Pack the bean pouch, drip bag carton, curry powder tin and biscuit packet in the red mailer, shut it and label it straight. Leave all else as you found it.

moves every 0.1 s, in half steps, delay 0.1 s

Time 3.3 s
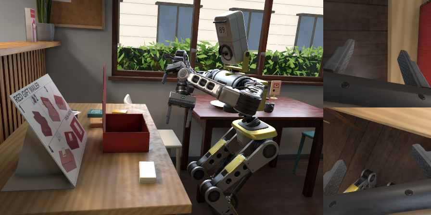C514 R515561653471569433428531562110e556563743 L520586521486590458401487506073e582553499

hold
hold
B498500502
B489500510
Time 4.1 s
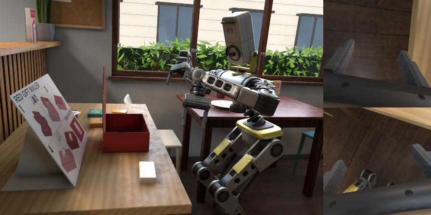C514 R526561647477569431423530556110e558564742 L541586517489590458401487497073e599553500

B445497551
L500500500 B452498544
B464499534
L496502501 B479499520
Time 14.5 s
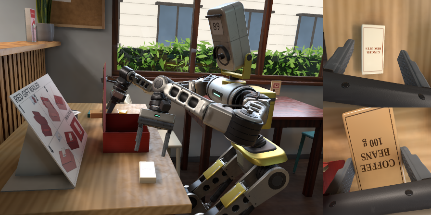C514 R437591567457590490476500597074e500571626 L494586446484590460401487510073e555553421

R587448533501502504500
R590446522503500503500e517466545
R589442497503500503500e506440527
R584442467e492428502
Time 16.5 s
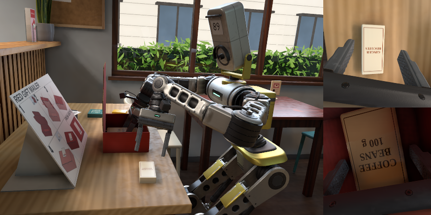C514 R464601530456590492483500599102e494556607 L494586446484590460401487510073e555554421

hold
R500462500
R501422502
R497400511
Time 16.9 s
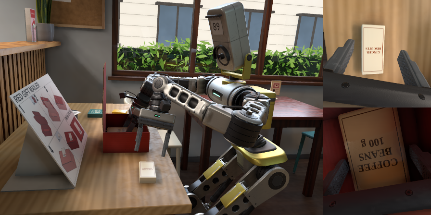C514 R464599530457590493483500599102e494554606 L494586446484590460401487510073e555554421

R489404526
R478420552
R468442576499502498503
R460466591
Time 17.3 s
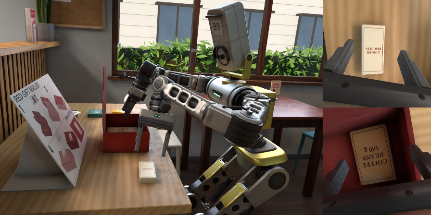C514 R462579536456590493483500599102e495545610 L494586446484590460401487510073e555554421

R455484595500502500503
R451500596
R451510596
R448516594500502500500
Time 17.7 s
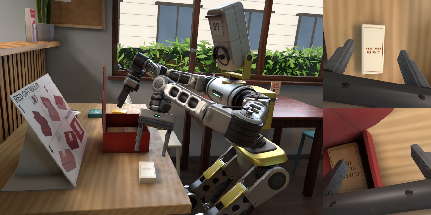C514 R452574556457590493484500599106e499546626 L494586446484590460401487510073e555554421

R446518593501504502503
R442520588
R440522586499504504500
R435522584499504504500e516506527
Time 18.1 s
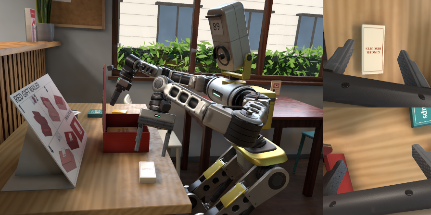C514 R441578576456590494486500599109e504549637 L494586446484590460401487510073e555554421

R432522582501504504500
R429520579501504504500
R428522575499504504500
R432518566499504504500
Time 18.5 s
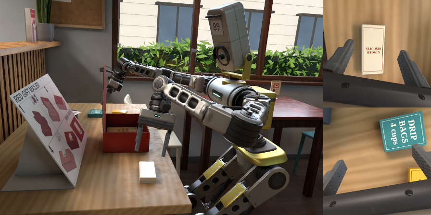C514 R426583594454589495489500599109e506551641 L494586446484590460401487510073e555554421

R441514555
R465508531501502502500
R488502510
hold
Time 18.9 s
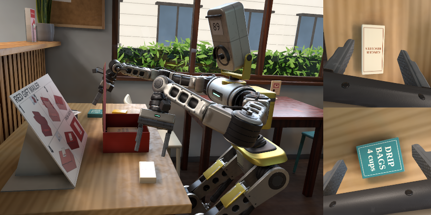C514 R415586606452588495491500600109e505553638 L494586446484590460401487510073e555554421

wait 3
R499500498
hold
R499500498
hold
hold
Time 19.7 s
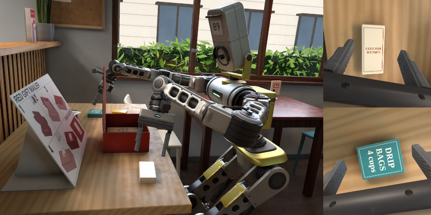C514 R414586605452588496491500600109e505553638 L494586446484590460401487510073e555554421

L498518501502488491500e488488508
R500506500 L495536504504476484500e473484514
R502540499 L493552504503476482500e468488518
R504574499 L495560504504480484500e477492513
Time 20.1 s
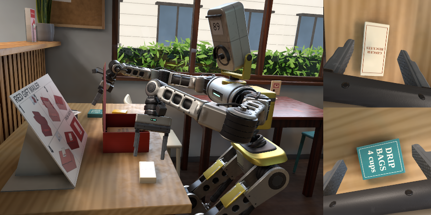C514 R414587605452587496491500600109e505553638 L493591446495592460400494499073e552552423

R502578499 L498556501502488491500e486498508
R500560500 L500548500e498506501
R500532500 L500530500e500502500
R500512500 Le500500500
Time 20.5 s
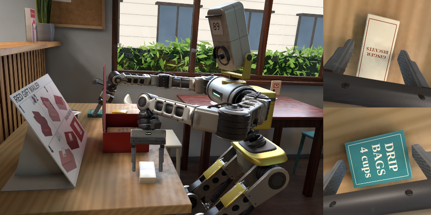C514 R415602605452588496491500600109e506558640 L493602446503592461400500491073e548552425

hold
R500500500500500500460 L502500499500500500460
R500500500500500500460 L502500499500500500460
R500500500500500500460 L500500500500500500460
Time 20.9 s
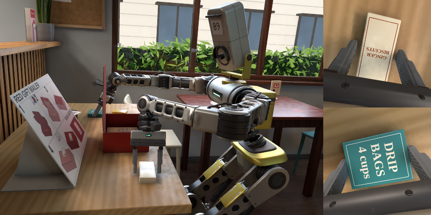C514 R415602605452588496491500600093e506559640 L493603446503592461400500491051e549552425

R500498500500500500490 L500500500500500500490
R500496500500500500490 L500496500500500500490
R500478500500500500490 L500478500500500500490e502486499
R500456500 L500456500e502466501
R502436499 L500436500e505448503
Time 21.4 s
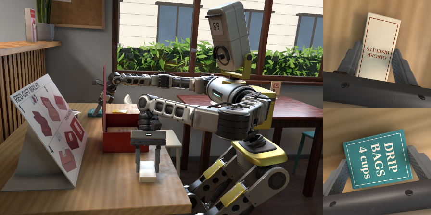C514 R415601605452588496491500600092e506558640 L493601447503592461400500491048e549551425

R502426499 L500426500e504442507
R500420500 L500420500e507438508
R500426500 L501426502e507442510
R499454498 L501454502e505460509
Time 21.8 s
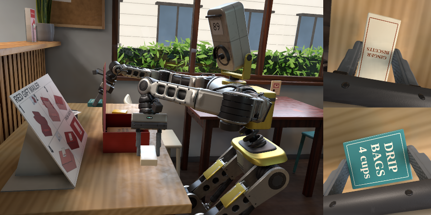C514 R415586605452588496491500600092e505552639 L493586446503592461400500491048e550539426

R500484500 L500484500e501488504
hold
hold
hold
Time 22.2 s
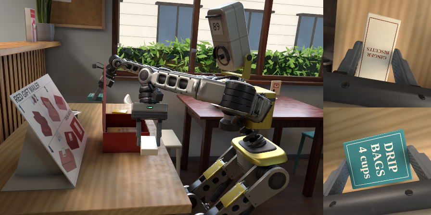C514 R415580605452588496491500600092e504550638 L493580447503592461400500491048e550534427

hold
R500502500
R501502502
hold
hold
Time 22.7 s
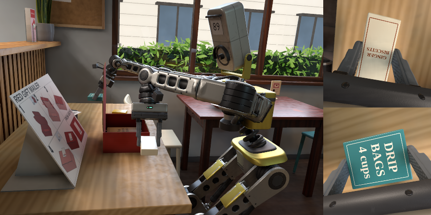C514 R415580605452588496491500600092e505550638 L493580447503592461400500491048e550534427

hold
R530502475499498502500
R560502449499494502500
R577502436498492501500
R580500431498492501500
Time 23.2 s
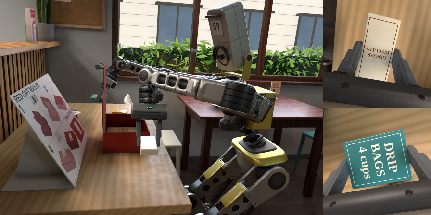C514 R421580600451587494489500599092e507551641 L493580447503592461400500491048e550534427

R580498425498492501500
R578496423498494501500
R572492419498494501500
R569488415499494498500
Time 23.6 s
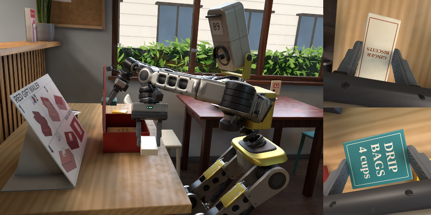C514 R438580585450586491484501599092e509552644 L493580447503592461400500491048e550534427

R562480411499496498500e474482460
R554476407e471472450
R547476405e467472439
R540480403502500499500e463480423
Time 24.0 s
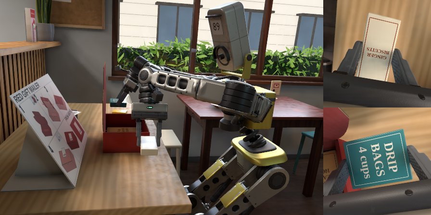C514 R451576566451586489481502598092e504548637 L493580447503592461400500491048e550534427

R535490400e465486416
R531504399501502498500e470490411
R525520401501502498500e476496411
R519538409501502498500
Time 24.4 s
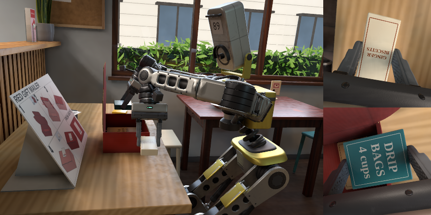C514 R459574545452587491482501598092e497544619 L493580447503592461400500491048e550534427

R514564433500502500500
R508582462
R504576484
R501560496500500500515
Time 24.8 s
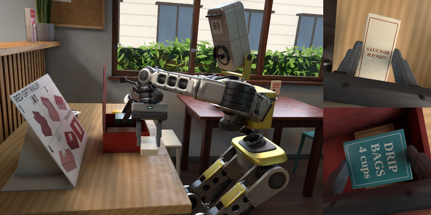C514 R462587530452587492484500599092e494549606 L493580447503592461400500491048e550534427

R500532500
R501510502
hold
hold
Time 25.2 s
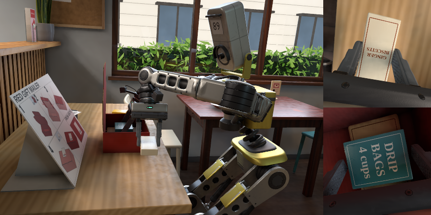C514 R462595529452587492484500599107e493553605 L493580447503592461400500491048e550534427

R500500500
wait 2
R500476500 L490486524502514499500e493480512
R501450502 L479474548502530499500e486458525
R497434511 L475468557500536500500e482452532
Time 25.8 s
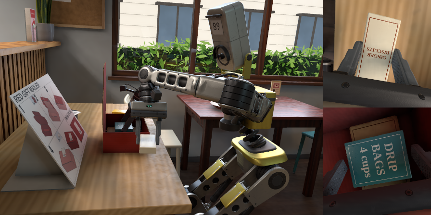C514 R462592529452587492484500599107e493552606 L491578450501592461400500498048e550532428

R494434523500502500500 L476470553502536499500e484468525
R491442540500504500500 L477474550502538499500e485480521
R489452553500506500495 L477476550502538499500
R487466564502506499500 L477478550500538500500
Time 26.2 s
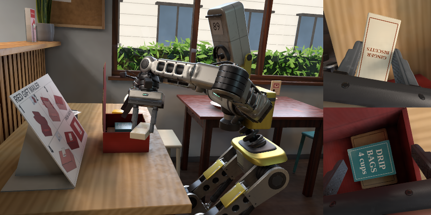C514 R461578536452587493486500599106e494546609 L486572461491592463403501526048e546525434

R487478570502506499496 L477480548501536502500
R486488573500506500500 L477482548501536502500
R484494573500506500496 L477484550502538499500
R485500575502506499500 L477488550502538499500
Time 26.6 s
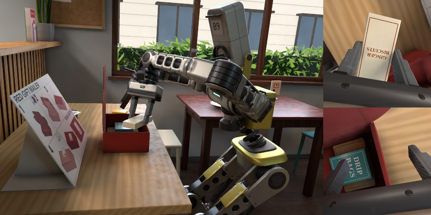C514 R458574551451587495490500599094e497544620 L481568472480592467414500551048e543523438

R486506575502506499495 L477492550500536500500
R486510575502506499500 L475496551501536502500
R486512573500508500496 L473500552501538502500
R486512573499508498500e530506552 L473504552501538502500
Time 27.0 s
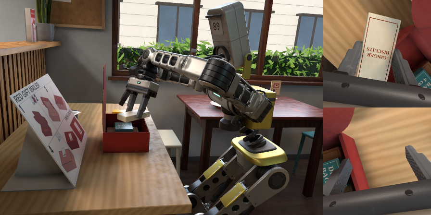C514 R455575567452588499494499600085e502546633 L476567483472593474432500573048e539522442

R486514573499506498496e531504547 L476510553501536502500
R486514573499506498500 L476518553501536502500
R486516573501506498496 L475526549500538500500
R486516573501506498500 L476536547498538501500
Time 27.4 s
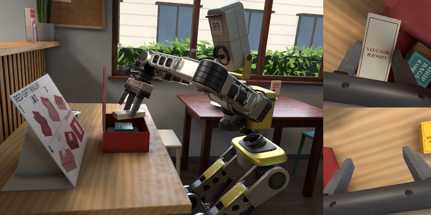C514 R452578583453588500499499600077e509548644 L471570494466592483454499589048e534523446

R486518573499508498500 L477546544499536502500
R486518573499508498500 L482560539501534502500e483524507
R485518571499506498500 L486576529501530502500
R485518571499504498500 L492590517
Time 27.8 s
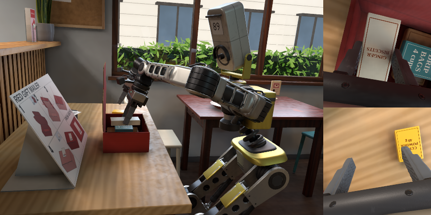C514 R449582598454589503504499600077e516551652 L466581503462592492479500598048e530528449

R485518569499504498500 L497594505500506500500
R486516560499504498500 L500580500
R489512549499504498500 L502560499500500500514
R494506529 L500532500
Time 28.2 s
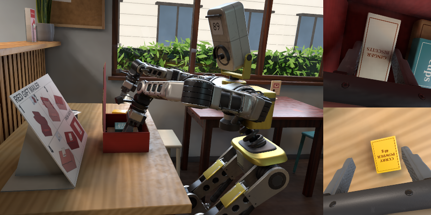C514 R446586612456590503507500600077e522553657 L466599505461592494484500599048e527537448

L500510500
hold
hold
hold
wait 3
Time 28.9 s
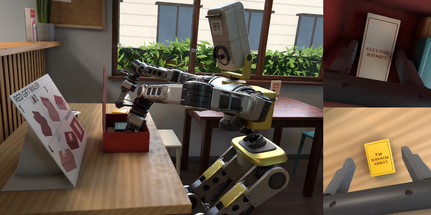C514 R445586614456590503508500600077e523553658 L466602505461592494484500599062e526539448

hold
R501538498 L500460500
R501576498 L500422500
R502580501 L503406497500506500500
R502560501500500500460 L507416494501516502495e523462487
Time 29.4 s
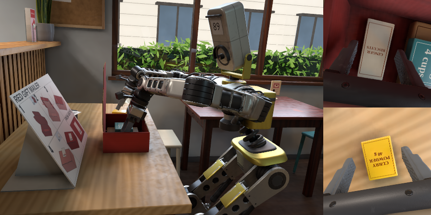C514 R446596614456590504508500600077e524556659 L466591505461592494485500599062e527535448

R502532499500500500460 L510434491503526503500
R500512500500500500460 L514454490503534503494
R500506500500500500490 L516468485502538501500
R500506500500500500490 L518474484501538502495
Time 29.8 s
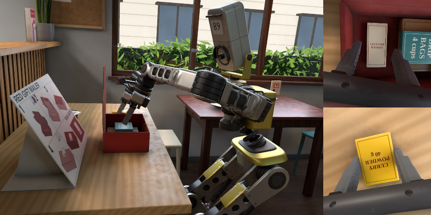C514 R446602614456590504508500600054e525557659 L468578502458591504505498600052e533530443

R500506500500500500490 L520478482501538504500
L521482479503538503495
L520486477503538503500
R500502500 L521490479503538503495
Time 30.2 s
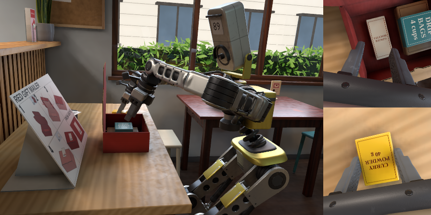C514 R446602614456590504508500600054e525557659 L473573498459590517533497594042e540533435

R500484500 L522494477501538504500
R500462500 L522496475501538504500
R499436498e495476497 L524500474502538501500e519512486
R500424500 L525502472502538501500
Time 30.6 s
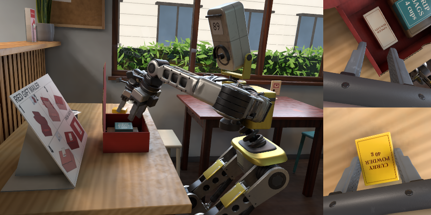C514 R446597614456590504508500600054e525557659 L477572493463588529559498581037e547537428

R500420500 L528502469503538503500
R500426500 L529502471503536503500
R500452500 L518502482501522502500
L507502494
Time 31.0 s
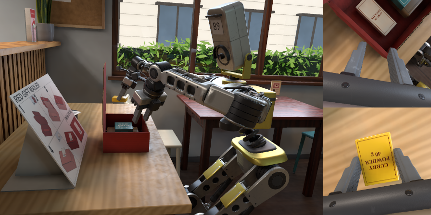C514 R446581614456590503508500600054e523552658 L483572487471587540578497563037e554541423

L502500499500502500500
hold
L500500500
R500498494
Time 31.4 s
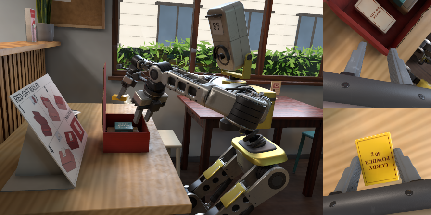C514 R446580614456590504508500600054e522551658 L484572486471587540579498562037e555542422

R506494463500498500500
R512486428498496501500
R516484404498494499500
R516484397499494498500
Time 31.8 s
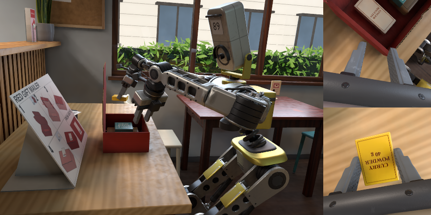C514 R447578604456590502506501600054e519550655 L483572487471587540579498562037e555542422

R517484395500494500500
R517482395498492501500e457478446
R517484395498492501500
R517484395498492499500
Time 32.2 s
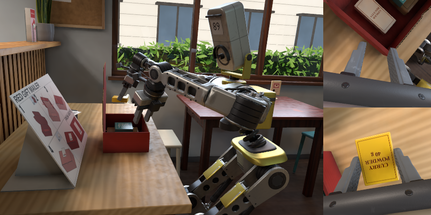C514 R451575581456590499501501600054e509547644 L483572487471587540579498562037e555542422

R517486395498492501500
R517484395498492501500
R519486394500492500500
R520488396500494500500
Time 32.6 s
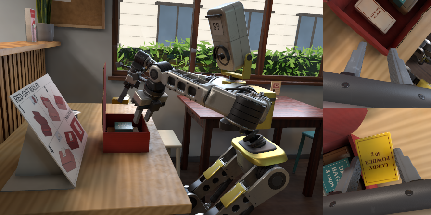C514 R455571558457590496495502600054e500544629 L483572487471587540579498562037e555542422

R520490396501494502500
R519490394501492502500
R519496394500492500500
R520502396500494500500
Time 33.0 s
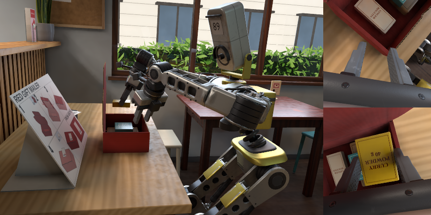C514 R459569536456590495490501599054e495540610 L483572487471587540579498562037e555542422

R518512397501494502500
R518524399501494502500
R517542410500494500500
R515562423500494500500
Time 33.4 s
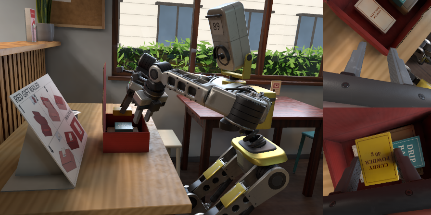C514 R463573514457590494486500599054e495540590 L483572487471587540579498562037e555542422

R510580449
R507590473
R502578491
R501560498500500500513
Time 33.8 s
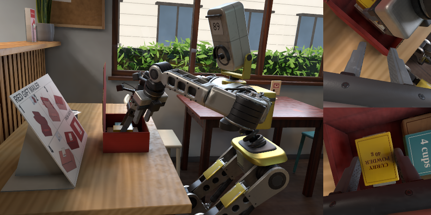C514 R465590504457590493484500599054e496547580 L483572487471587540579498562037e555542422

R501532502
hold
hold
hold
hold
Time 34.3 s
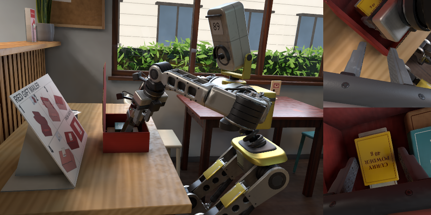C514 R465596504456590493484500599067e495551580 L483572487471587540579498562037e555542422

R498462501 L488498472501508498500
R499422504500498500500 L477496442503518495500
R499400511498490501500 L468494426504526493500
R496400522498480501497 L460492426503530495500
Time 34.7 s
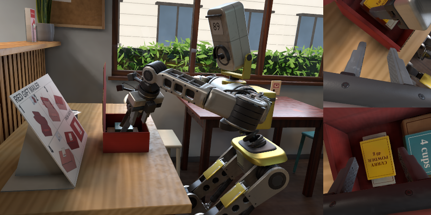C514 R465585505457590492482500598067e496547580 L480572478477587544584495555037e555543422

R494402535499472502500 L449486434504532499500
R494408543499466502495 L441482442503532503500
R493416546496464501500 L430478460502528506500
R492422544496466501496 L424474476501526510500
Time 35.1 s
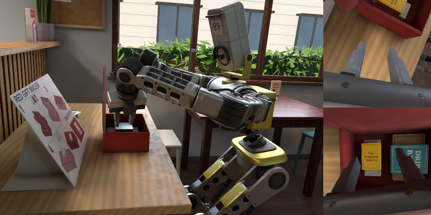C514 R464565513458589481461501592060e495538590 L469569465488586550594493534037e546543428

R492426544497466503500 L427472494499522511500
R493428548499464502496 L435476506499518511500
R489432553498464501500 L457484510498510507500
R483438557498464501496
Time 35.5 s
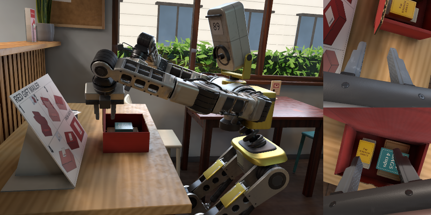C514 R462549523463588469438503579052e496534602 L455563464491584553598499519037e529539444

R480448560499464502500 L496498499
R477456563497462503496
R472466569497462503500
R469476572499464502496
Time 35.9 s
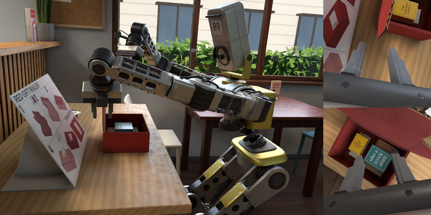C514 R457538536472586458419503559044e498533611 L454563464490585552598500519037e527538448

R464488571501464502500
R463498571501462502496
R461508574499462502500
R461518572499462502500
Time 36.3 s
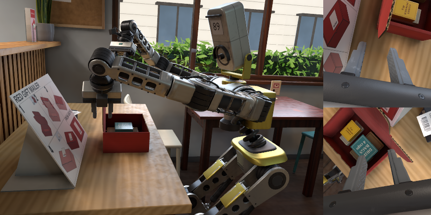C514 R450536552484586451406502534036e499534617 L453563464490585552598500519037e527538448

R459534568499464502500
R459550560501464502500
R461568545501464502500
R468584526501462502500
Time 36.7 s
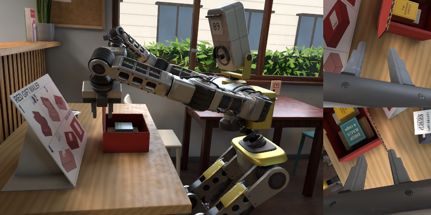C514 R441544566497585447400501508036e498537619 L453563464490585552598500519037e527538448

R476590509501466502500
R483584499501472502500
R490554495501482502500
R497520497
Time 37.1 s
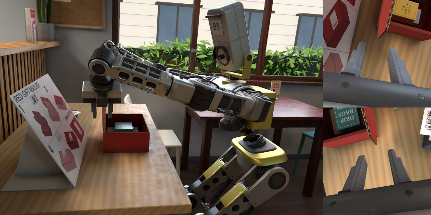C514 R437562567509585448401500485036e496543615 L453563464490585552598500519037e527538448

hold
hold
R501506483 L497506518500502500500
R504510463 L496512535
